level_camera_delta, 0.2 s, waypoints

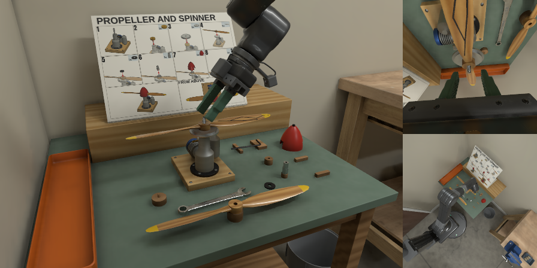R 9 225 609, -60 77 -23, 36 0 -93, 42. Base. Camera 396, -1 42 91, 100 1 0

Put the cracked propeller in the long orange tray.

R497511500500500500500 B500500500
